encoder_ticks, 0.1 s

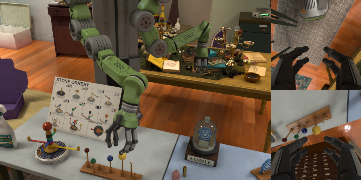R joints -21 10 54 22 8 -96 15, 603 -95 169, 23 -30 -93, 80 61 0, 43, tips 18 -30 146, 18 30 146, -18 30 147, -18 -30 146. L joints 102 -35 53 92 126 141 13, 22 481 194, 0 0 -100, -98 18 0, 40, tips 18 28 147, 18 -28 147, -18 -28 147, -18 28 146. Torso joints 804. Base. Camera 1429 -202 847, -87 18 -46, 20 98 0
1811,2162,2660,2301,2134,953,2222,43,18,-30,146,18,30,146,-18,30,147,-18,-30,146,3207,1646,2651,3089,3478,3647,2199,40,18,28,147,18,-28,147,-18,-28,147,-18,28,146,804,0,0,2048

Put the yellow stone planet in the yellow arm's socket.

1808,2161,2659,2301,2135,957,2218,44,18,-30,146,18,30,146,-18,30,146,-18,-30,146,3207,1646,2651,3089,3478,3647,2198,40,18,28,147,18,-28,146,-18,-28,146,-18,28,146,804,0,0,2048
